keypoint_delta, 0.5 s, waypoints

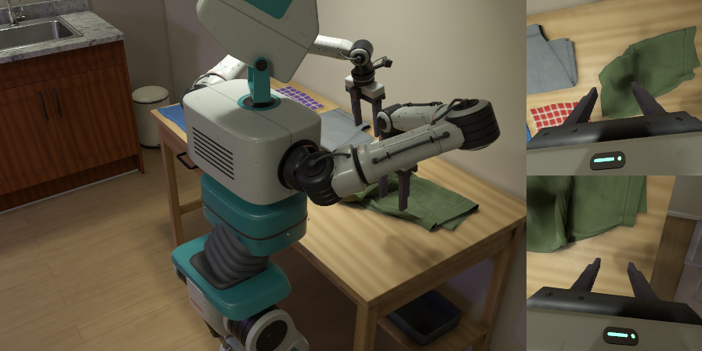R 337 841 1221, 12 99 8, 54 0 -84, 64. L 315 773 1530, 17 98 11, 54 0 -84, 81. Base. Camera 1771, -1 53 85, 100 2 0

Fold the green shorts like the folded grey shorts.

R567523553510503447455503534 L435565479443503531505504432 B500500500
